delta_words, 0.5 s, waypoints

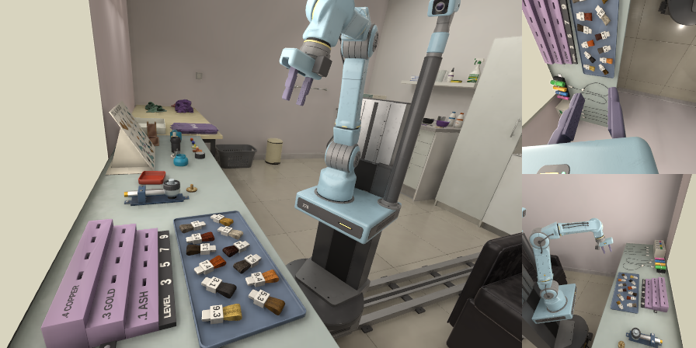R 93 33 606, -21 97 -11, 77 23 60, 37. Base. Camera 1215, 3 35 94, 100 -9 0

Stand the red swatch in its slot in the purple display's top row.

R left 86 down 122 near 10 tipnear 14 cw 39 tipleft 2 B500500500
